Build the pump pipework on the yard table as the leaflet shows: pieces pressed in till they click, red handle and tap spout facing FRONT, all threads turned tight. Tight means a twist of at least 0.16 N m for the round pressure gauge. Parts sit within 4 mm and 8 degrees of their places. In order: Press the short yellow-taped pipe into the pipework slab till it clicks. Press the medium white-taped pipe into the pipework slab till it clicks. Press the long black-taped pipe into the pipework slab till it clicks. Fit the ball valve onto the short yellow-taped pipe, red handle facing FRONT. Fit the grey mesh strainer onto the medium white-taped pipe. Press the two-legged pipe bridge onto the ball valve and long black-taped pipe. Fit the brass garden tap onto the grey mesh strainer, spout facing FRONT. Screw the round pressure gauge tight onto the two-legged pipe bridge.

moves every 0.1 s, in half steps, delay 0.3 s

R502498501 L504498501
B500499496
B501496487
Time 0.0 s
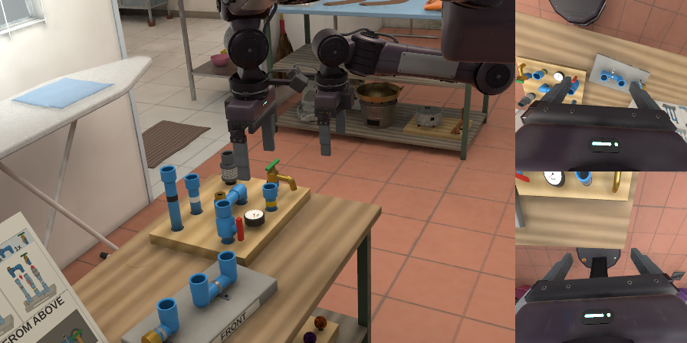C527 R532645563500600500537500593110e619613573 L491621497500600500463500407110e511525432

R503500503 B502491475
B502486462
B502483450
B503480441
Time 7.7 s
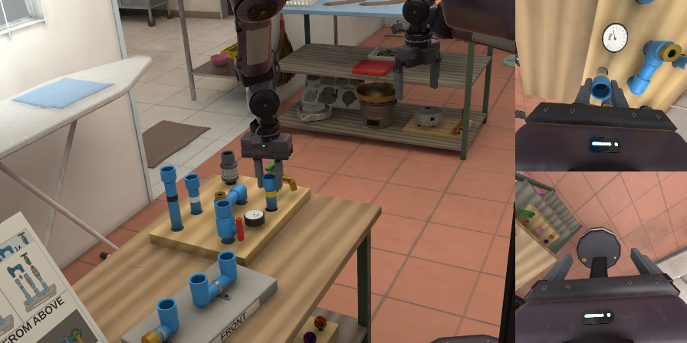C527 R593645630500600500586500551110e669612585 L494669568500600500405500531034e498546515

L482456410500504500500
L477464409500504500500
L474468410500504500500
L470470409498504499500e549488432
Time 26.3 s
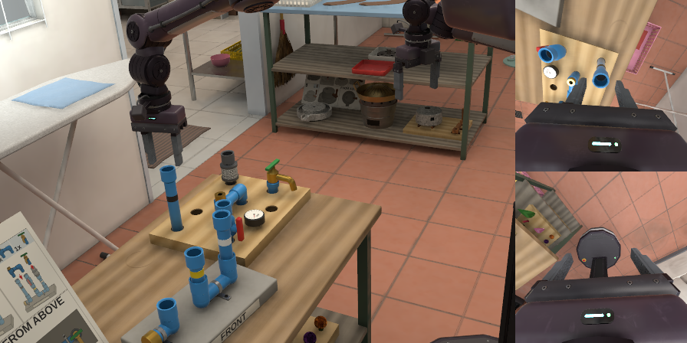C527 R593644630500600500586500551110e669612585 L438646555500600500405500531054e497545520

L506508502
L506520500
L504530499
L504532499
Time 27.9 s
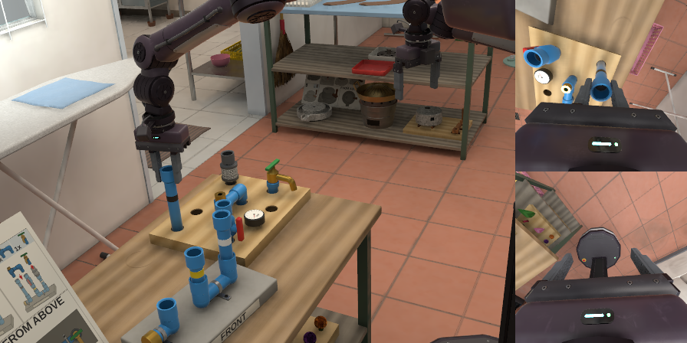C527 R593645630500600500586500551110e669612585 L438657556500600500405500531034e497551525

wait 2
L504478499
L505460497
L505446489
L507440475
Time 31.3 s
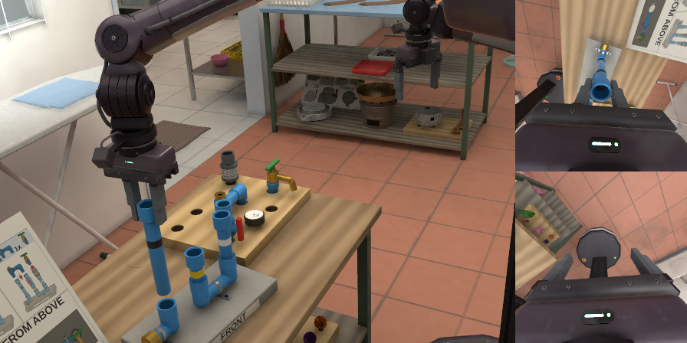C527 R593644630500600500586500551110e669613585 L446629464500600500409500542034e515532479

L506520502
L504522501
L503524497
L502520499
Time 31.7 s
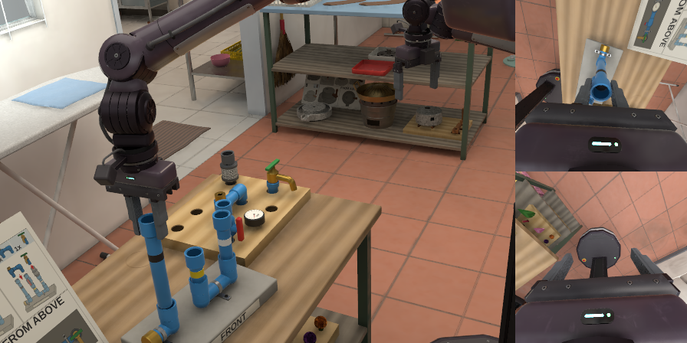C527 R593644630500600500586500551110e669613585 L446635464500600500410500543034e513534481

L502516499
L503514497
L503518497498500501500
L503522497
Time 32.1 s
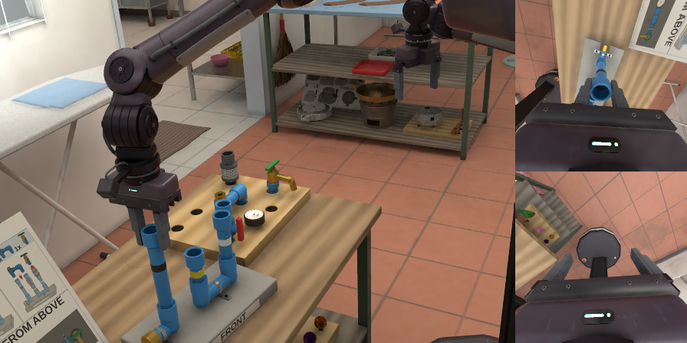C527 R593644630500600500586500551110e669612585 L446640465500600501410500543034e512536482

L501522496
hold
hold
L501512496
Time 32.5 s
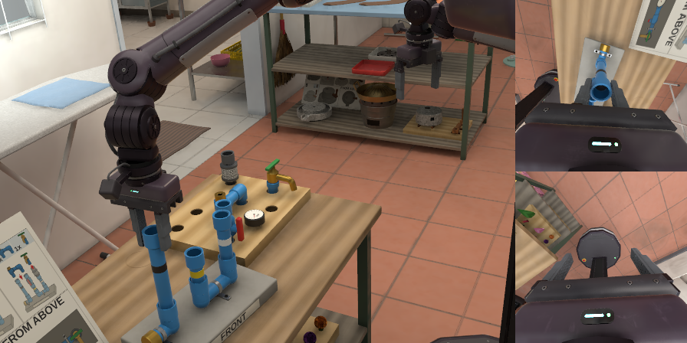C527 R594645630500600500586500551110e669612586 L446640465499600500410499543034e511536483

L501502496
L502496494
L503492495
L503490495
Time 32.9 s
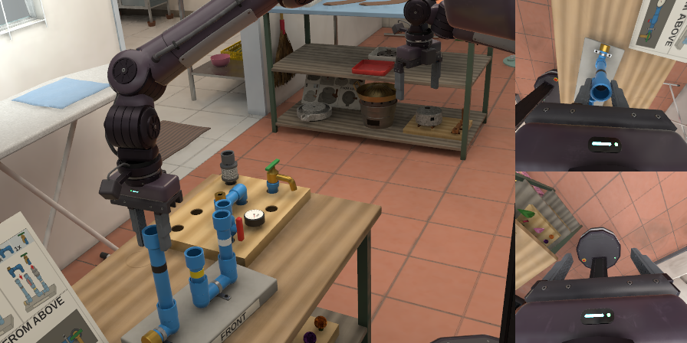C527 R593645630500600500586500551110e669613586 L446640465500600500410500543034e512536482

hold
hold
L502492494498500499520
L502494494
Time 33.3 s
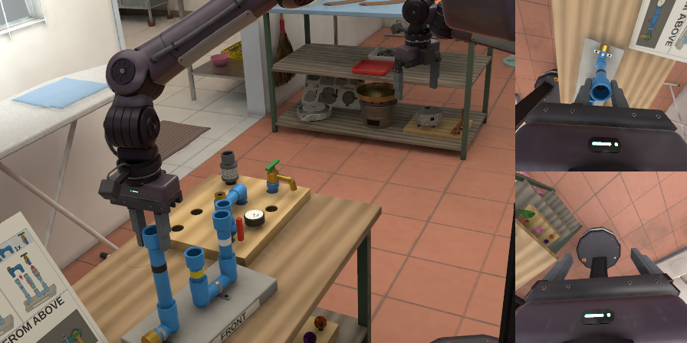C527 R593644630500600500586500551110e669613585 L446640465500600500410500543034e513535481

hold
L502496494
hold
hold
L504496501500500500500
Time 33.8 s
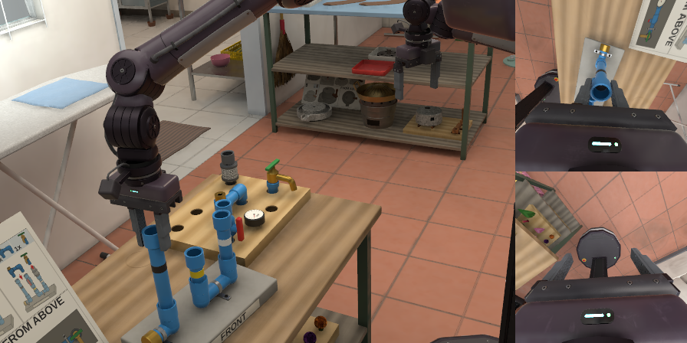C527 R593644630500600500586500551110e669613585 L446640465500600500410500543034e513535482

hold
hold
hold
hold
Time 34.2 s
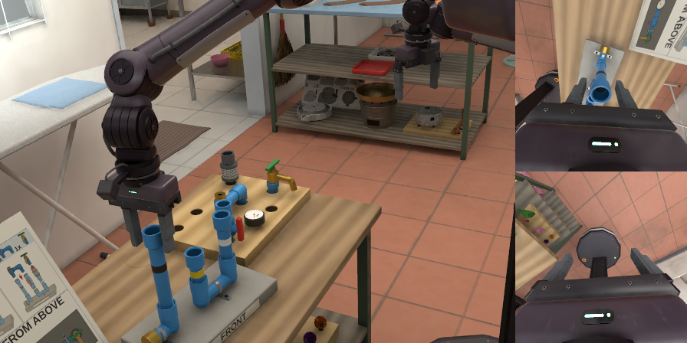C527 R593644630500600500586500551110e669613585 L446640464500600500410500543054e512535482

L504480499
L504460501
L508450508
L513454522
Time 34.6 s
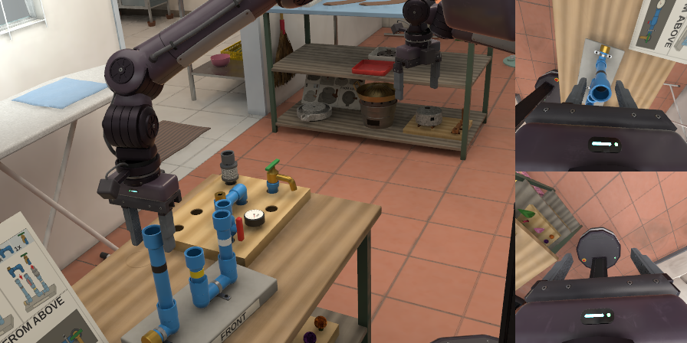C527 R593644630500600500586500551110e669613585 L446638464500600500410500543054e513535481

L521472547
L526494573e517498482
L530510591500502500500e511506489
L534520598500504500500e506508493
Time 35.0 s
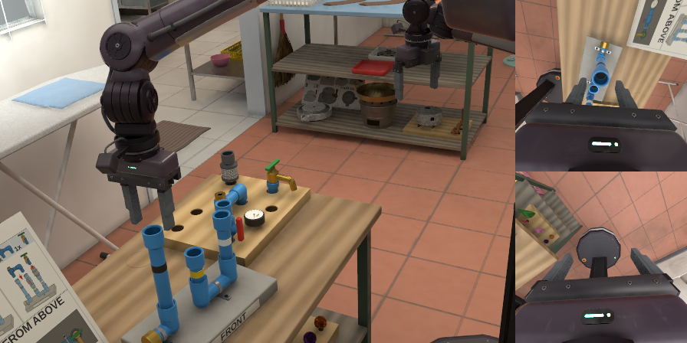C527 R593644630500600500586500551110e669613585 L448630470500600500410500543054e517531477

L536528599
L534532596502504499500
L534534596
L534536596500504500500
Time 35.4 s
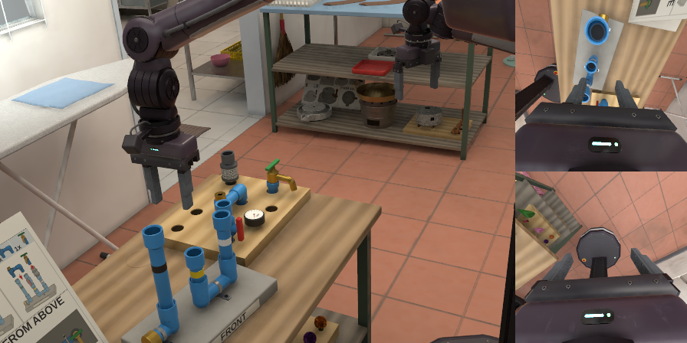C527 R593644630500600500586500551110e669612585 L454634491500600499410500544054e519532475

L533538594
L533540594502504501500
L532544591
L532546589500502500500
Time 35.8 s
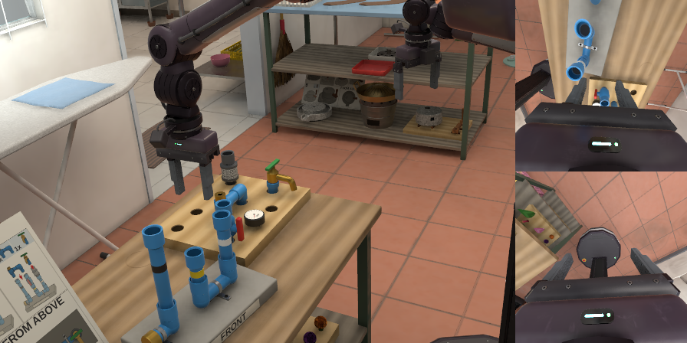C527 R593644630500600500586500551110e669613585 L461642512500600499412500547054e515534479

L530550582500502500500
L525550569
L517542544
L511530522
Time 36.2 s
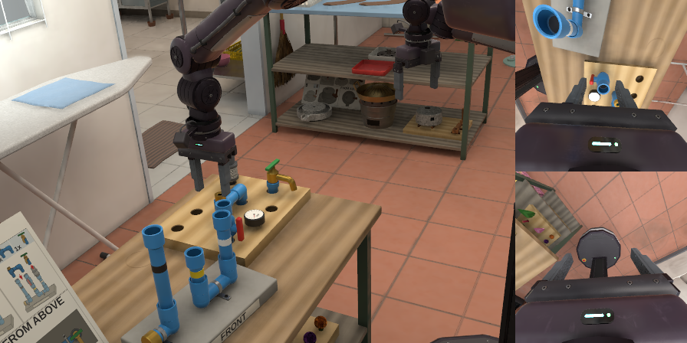C527 R593644630500600500586500551110e669613585 L467653532500600500413500549054e507538489

L507514506
hold
hold
hold
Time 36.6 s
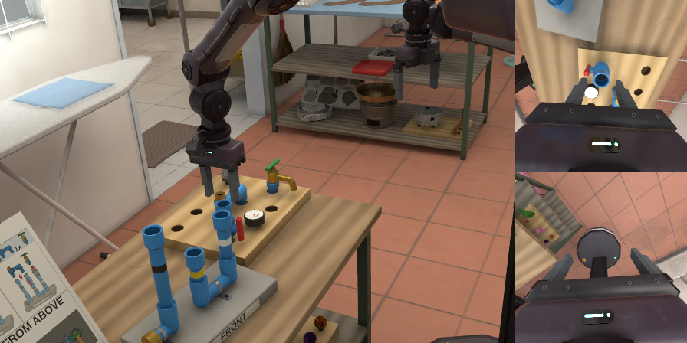C527 R593645630500600500586500551110e669613585 L469661538500600500413500549054e504541495

hold
hold
L500498500
L500498500
hold
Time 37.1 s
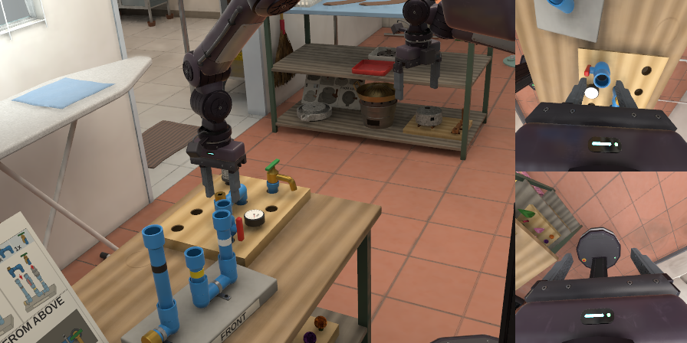C527 R593645630500600500586500551110e669613585 L469661538500600500413500549054e504541495

hold
L502510501
L501522502
L503526503
L503524503
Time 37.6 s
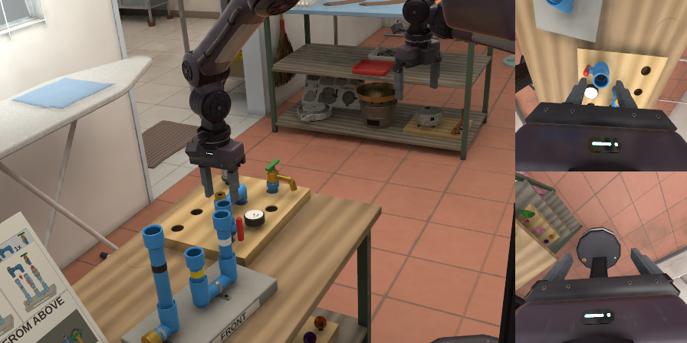C527 R593644630500600500586500551110e669612585 L468661538500600500413500549054e504541496

L502524499
L502520499500502500460
L502512499500500500460
L504506501500500500460
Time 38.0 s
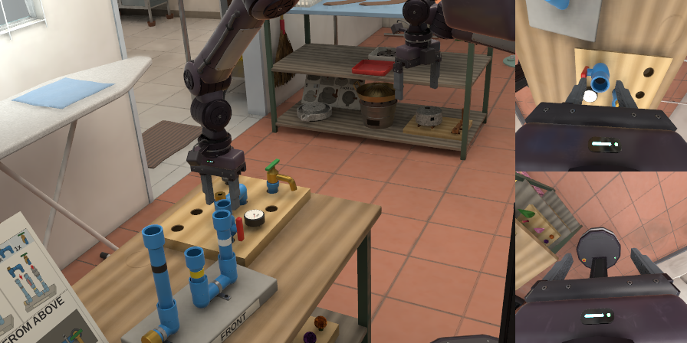C527 R593645630500600500586500551110e669613585 L468667539500600500413500549054e502544499

L502502499
L502500499499500502460
hold
hold
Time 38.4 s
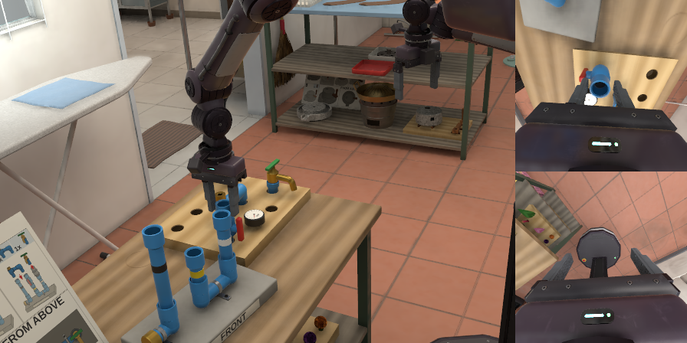C527 R593644630500600500586500551110e669612585 L468670539501600500413501549035e502545501

hold
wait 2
L502480499
L501458498
L494432492
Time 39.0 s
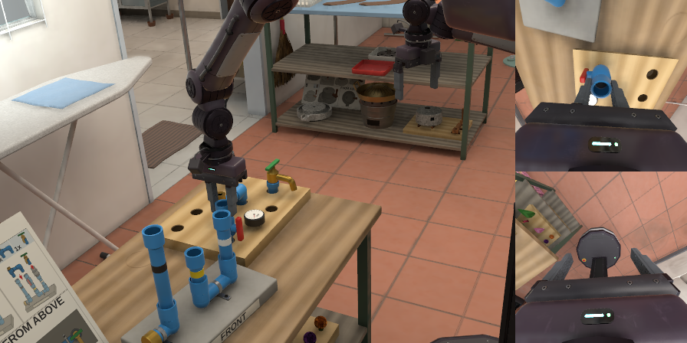C527 R593645630500600500586500551110e669613585 L468670539500600500413500549034e502545501

L487412480502502501500
L482404468
L478406457500504500500
Re497500505 L477410448498506499500e528492456
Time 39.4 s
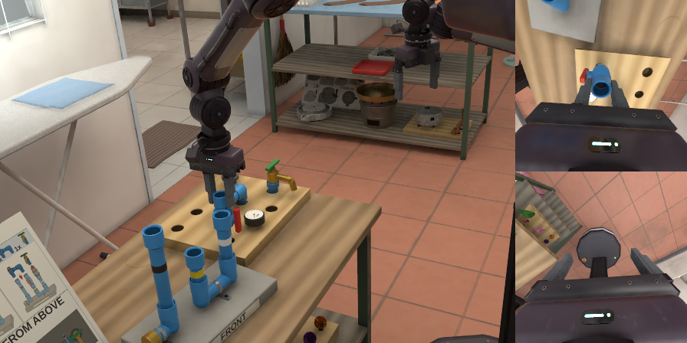C527 R593644630500600500586500551110e669613585 L467659538500600500413500549034e505540493

L477416440498506499500
L481424431501506498500
L486432420501506498500
L488440412500506500500e531470469
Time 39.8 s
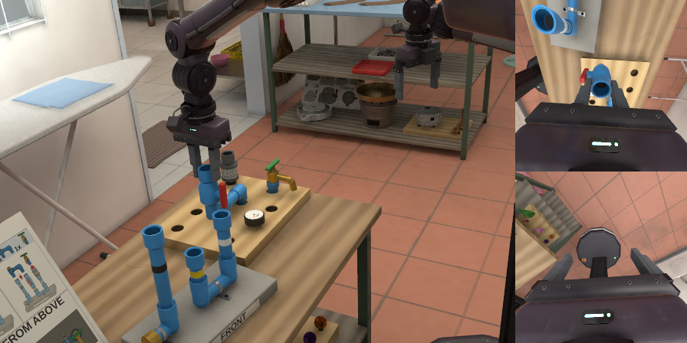C527 R593644630500600500586500551110e669613586 L462639528499600500415500552034e512536482

L492450405500506500500e527452478
L495464401500506500500e525454482
L500478401499506502500
L503494404
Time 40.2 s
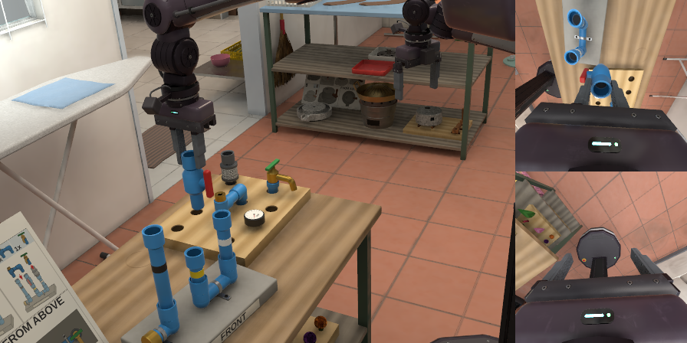C527 R593644630500600500586500551110e669612586 L458625509500600500417500556034e520530475

L507508411498502499500
L508518438
L506520469
L503512488499500502500
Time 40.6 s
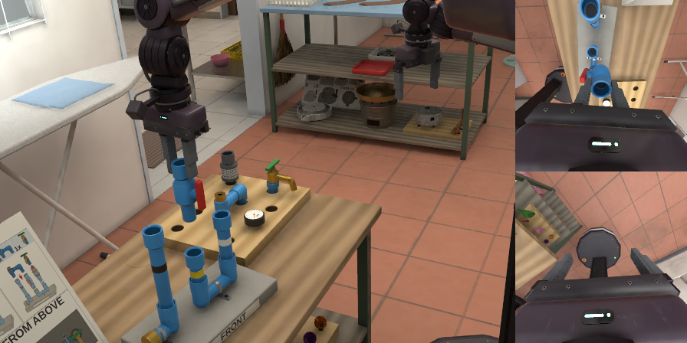C527 R593644630500600500586500551110e669612586 L458622488500600500419500559034e525524471

hold
hold
hold
hold
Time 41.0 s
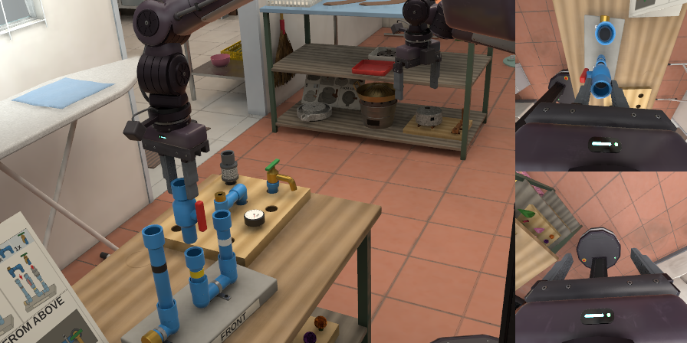C527 R593644630500600500586500551110e669612586 L458626482500600500420500560034e525525471

hold
L504498499
L504498499
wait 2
L506508502
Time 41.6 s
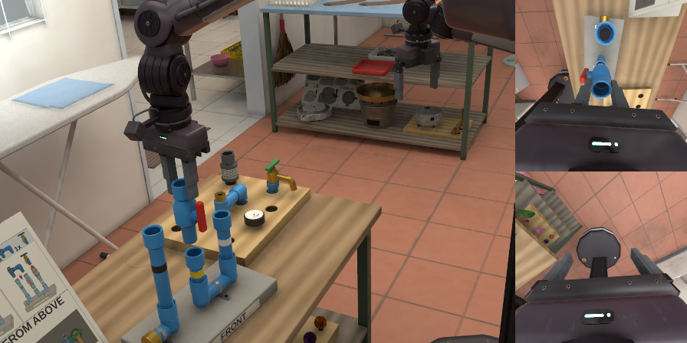C527 R593644630500600500586500551110e669612586 L458626482500600500420500559034e526525471

L507518504
L505520503
L504518501
L504518499501500502500
L505520497
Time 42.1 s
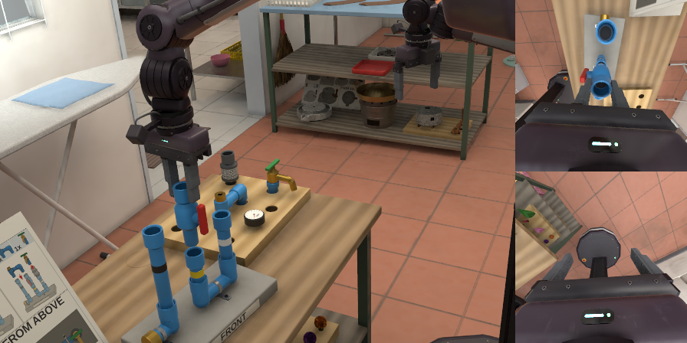C527 R593644630500600500586500551110e669612586 L459629482500600500420500559034e525525471

L502522499
L502522499
L504522499
L502524499
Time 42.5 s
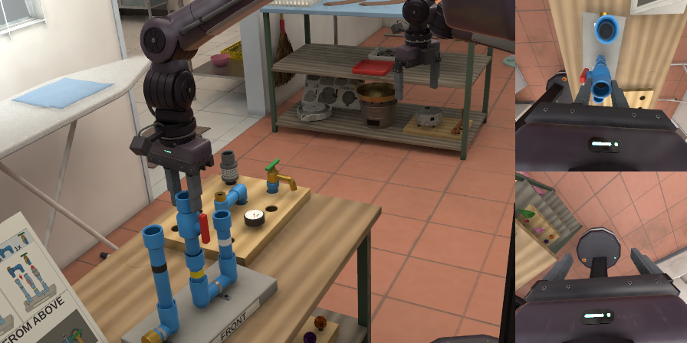C527 R593644630500600500586500551110e669612586 L459634482499600500420499559034e524527472

L502524499
L502526499
L502524499
L502522499
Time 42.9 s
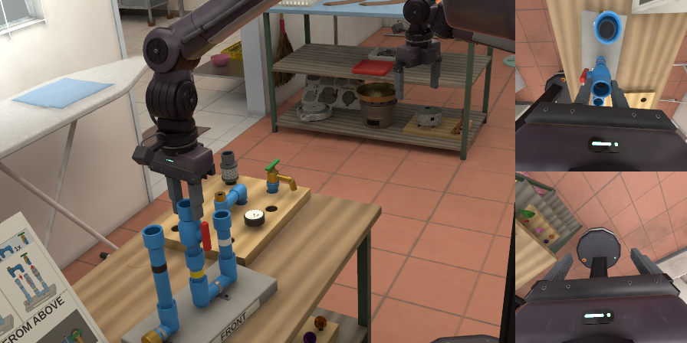C527 R594644630500600500586500551110e669612586 L459637482499600500419499559034e522528473

hold
hold
hold
L502512499
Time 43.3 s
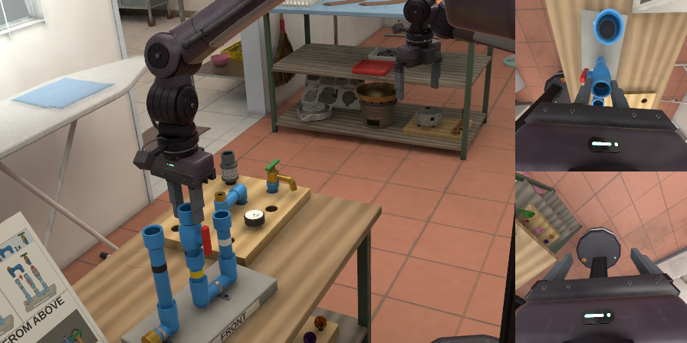C527 R594645630500600500586500551110e669612586 L459638482499600500419499559034e521528473

L502504499e503506497
L503498497
L503492497
L504492499
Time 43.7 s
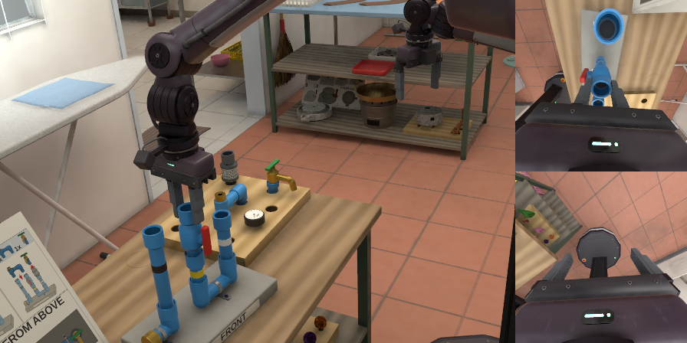C527 R594645630500600500586500551110e669613586 L459638482499600500419499559034e522529473

hold
hold
hold
L502494499498500499520
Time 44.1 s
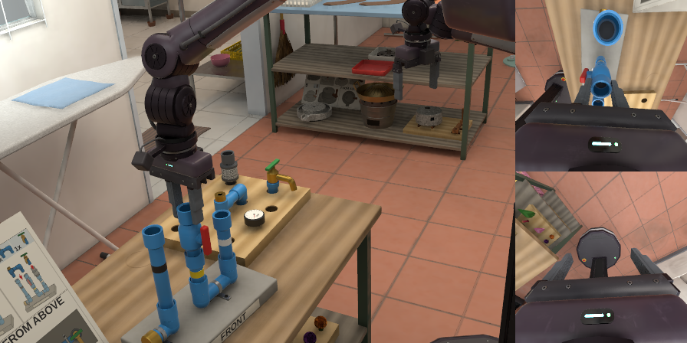C527 R593644630500600500586500551110e669613586 L459638482499600501420499559034e523528472

L502496499
hold
L504498499
L504500499
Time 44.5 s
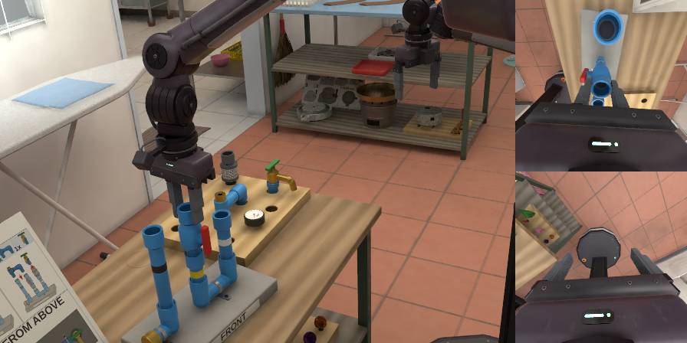C527 R593644630500600500586500551110e669612586 L459638482500600501420499559034e522528472

hold
hold
hold
L504480499
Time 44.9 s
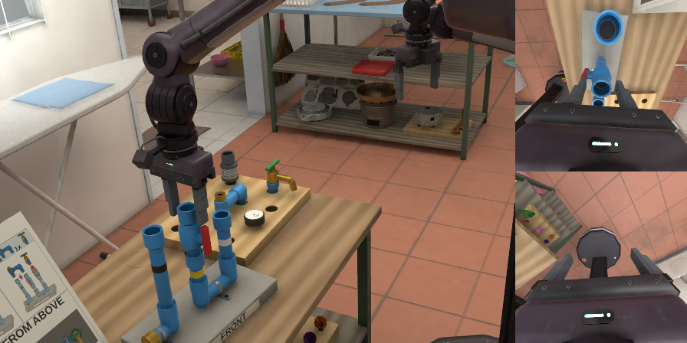C527 R593644630500600500586500551110e669612586 L459638482499600500419500559054e522528473

L504462501
L505458514
L506464533
L507478560
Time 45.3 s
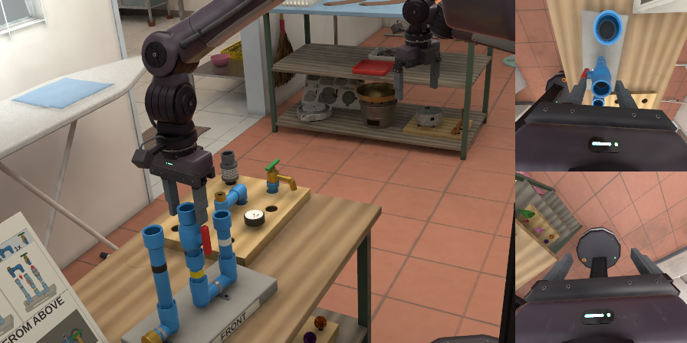C527 R593644630500600500586500551110e669612586 L459636482500600500420500559054e524527472

L509492583500496500500
L511504600500494500500
L512510604500494500500e472524521
L510514604502492501500
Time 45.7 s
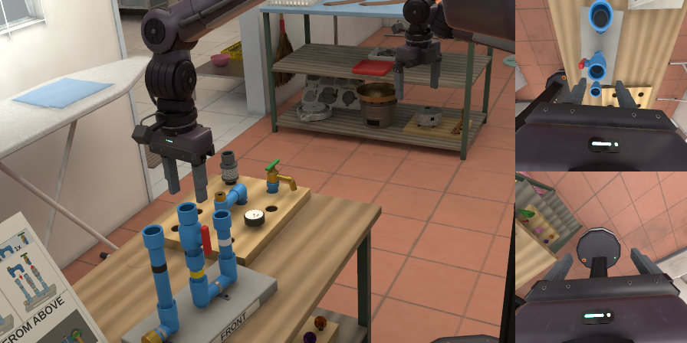C527 R593644630500600500586500551110e669612586 L460630492499600500419500559054e523527472

L510516602502492501500
L512518603500492500500
L512518603500492500500
L510520602500490500500
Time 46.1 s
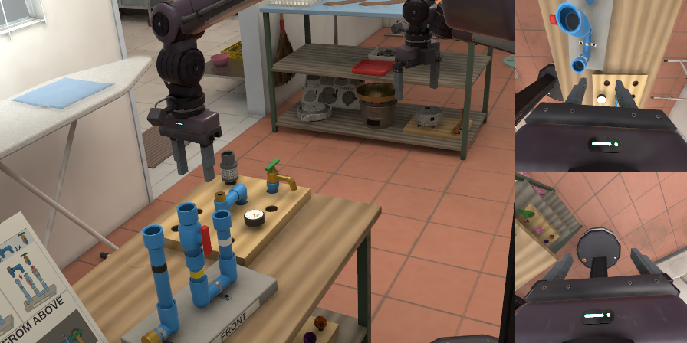C527 R593644630500600500586500551110e669613586 L461632515499600500416499554054e516531478

L511522600500490500500
L511522600500490500500
L511524600500490500500
L511524600502490501500
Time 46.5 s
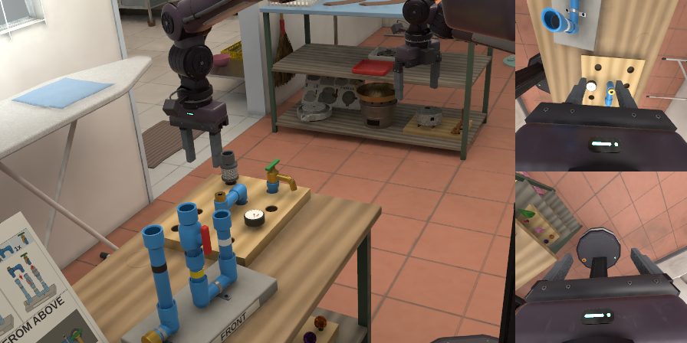C527 R593644630500600500586500551110e669613586 L463637538500600500412500548054e507537490

L513524601502492501500
L510524602500492500500e474526588
L510526602500492500500
L508526602501492502500
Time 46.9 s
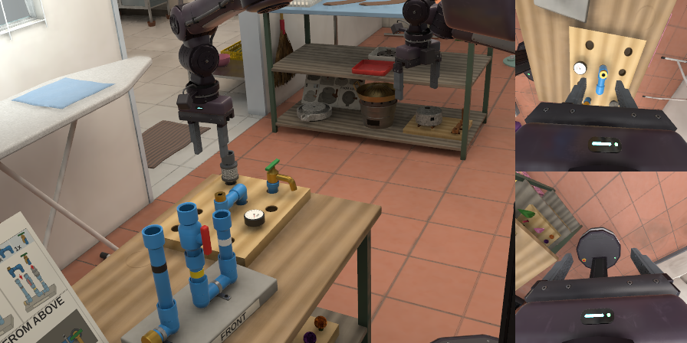C527 R593644630500600500586500551110e669613586 L464643560500600500409500541054e500544505

L512530596499492502500
L512532596500492500500
L512534596502494501500
L511536590502496501500
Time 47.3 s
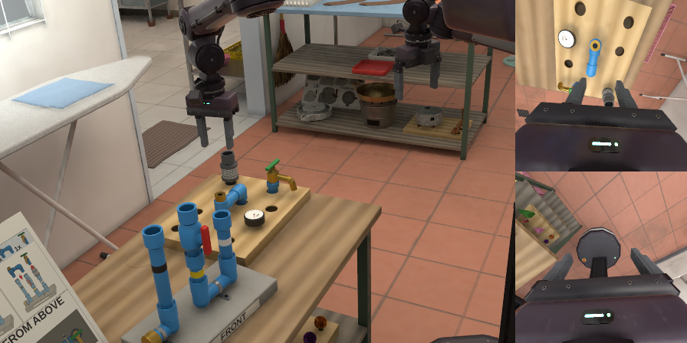C527 R593645630500600500586500551110e669613586 L466650583500600500407500536054e497550526

L509538577
L508532550499498502500
L506524524
L502512507
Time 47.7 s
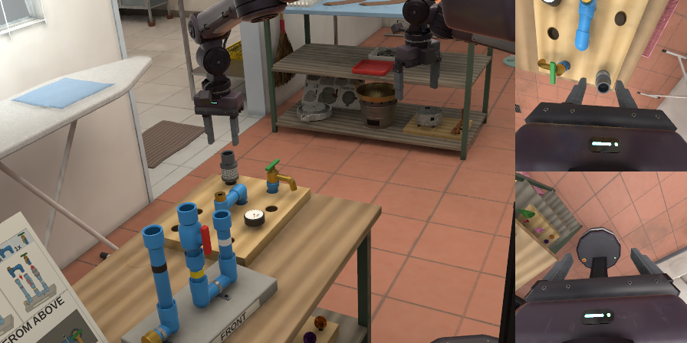C527 R593644630500600500586500551110e669613586 L467658603501600500405500532054e500557547

hold
hold
hold
L505510497
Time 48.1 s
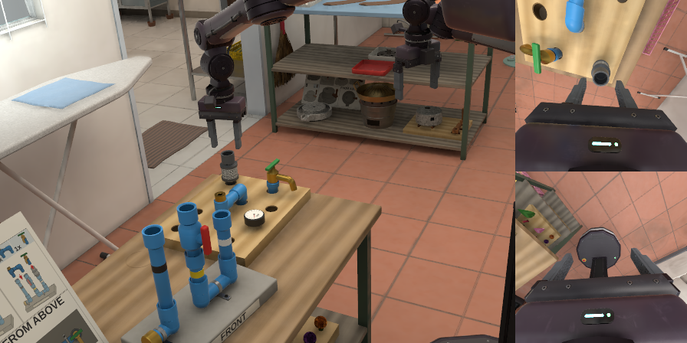C527 R593644630500600500586500551110e669613586 L468663609500600500405500531054e502559552

L503522495
L503528495
L502530499
L504530499
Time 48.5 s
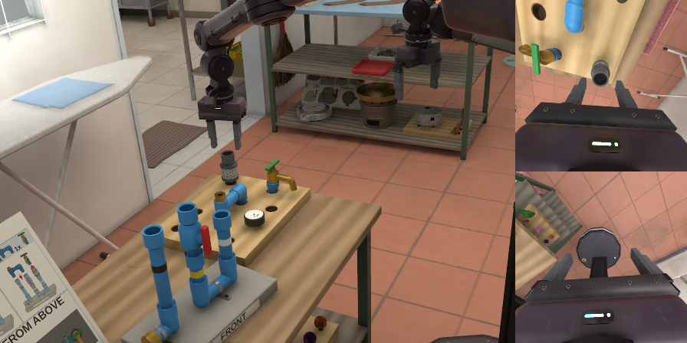C527 R593645630500600500586500551110e669613586 L468665608500600500405500531054e503561553

L504524499500500500460
L504514499500500500460
L505506497500500500460
L503500497
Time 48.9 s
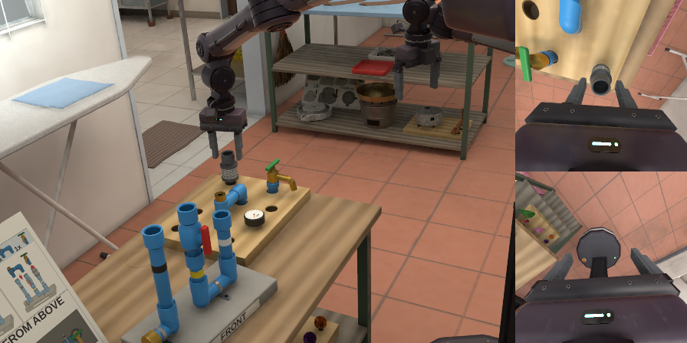C527 R593644630500600500586500551110e669613586 L468672608500600500405500531054e506564556

hold
L502498499500500500460
L504498499500500500466
hold
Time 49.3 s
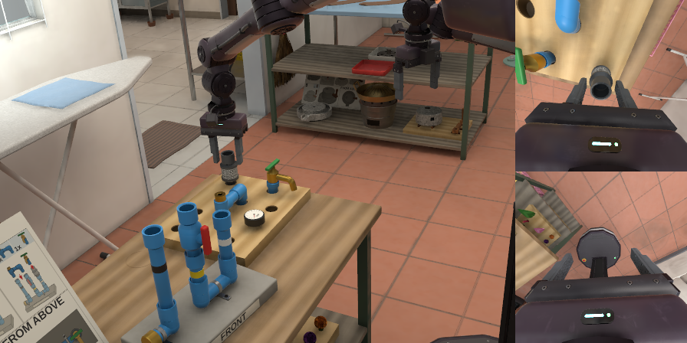C527 R593644630500600500586500551110e669613586 L468673608500600500405500531039e507565557

hold
L502478499
L503458497
L500444485
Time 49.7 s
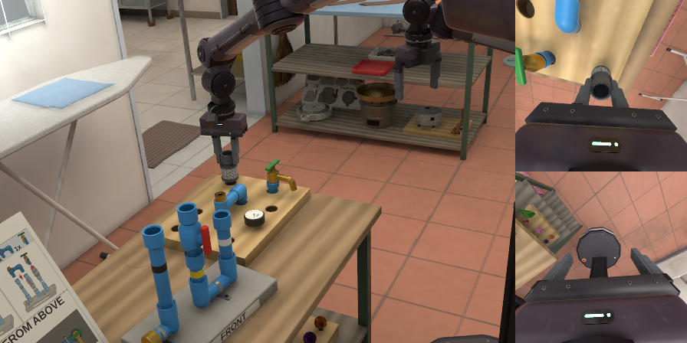C527 R593644630500600500586500551110e669613586 L468673608500600500405500531034e507565558

L497438472
L492438446500502500500
L488446420
L488452406500502500500e481464408
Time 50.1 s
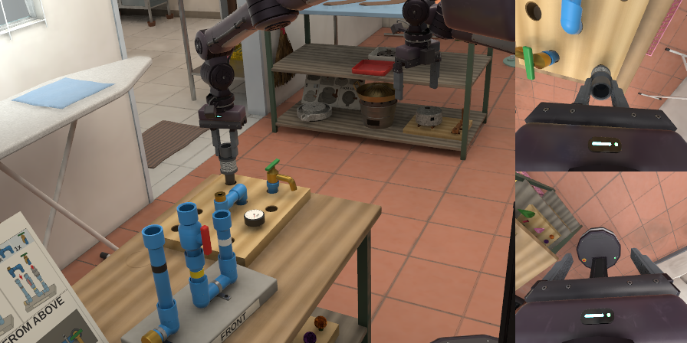C527 R593645630500600500586500551110e669613586 L467665606500600500405500531034e502559549

L493454403500504500500e487462410
L497456404e497464410
L501456403500504500500
L501456403500504500500
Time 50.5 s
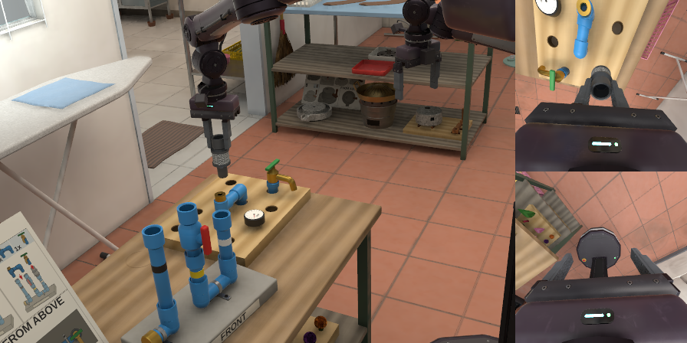C527 R593644630500600500586500551110e669613586 L464653589500600500406499533034e497551528

L503456404501504498500
L505454402501504498500
L507454403498504499500
L509454403498504499500
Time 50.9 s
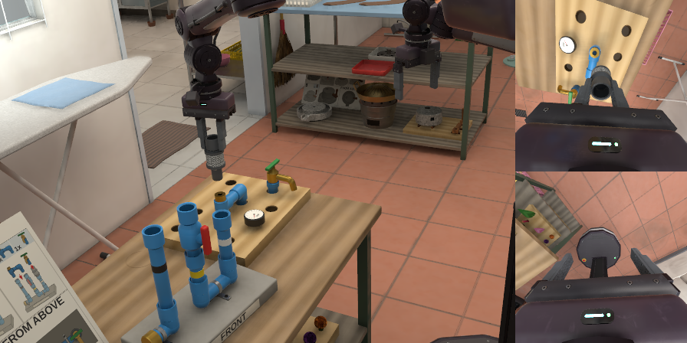C527 R593645630500600500586500551110e669612586 L463644568499600501407499536034e499543507

L511454406500504500500
L511454404500504500500e542478428
L514454402500504500500
L516456403
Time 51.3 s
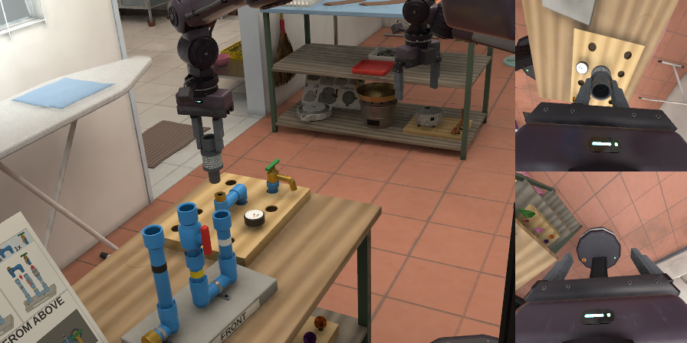C527 R593644630500600500586500551110e669612586 L465634546500600500408500539034e507536489

L516458401498502499500e550452451
L516460403498504499500e550446460
L517460405500504500500e550446468
L517470413e548450474
